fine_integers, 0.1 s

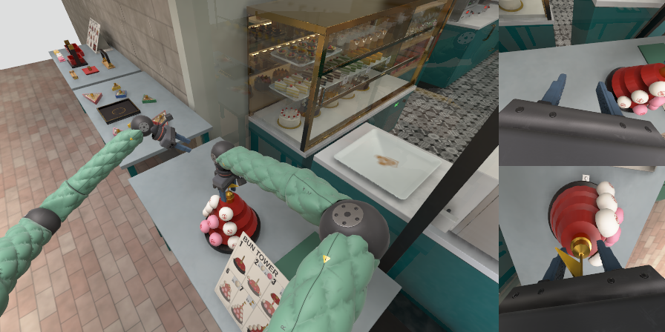R 804 157 245, 0 0 -100, -100 0 0, 54. L 914 460 287, 54 -54 -64, -71 -71 0, 56. Base. Camera 313 -254 998, 61 39 -69, 53 -85 -1
80413,15738,24509,22139,-22248,8,5372,91438,46026,28686,23869,-9823,11174,5594,0,0,0

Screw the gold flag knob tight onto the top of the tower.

80349,15760,25627,22140,-22249,14,5372,91420,46038,28702,23874,-9826,11176,5594,4,2,0
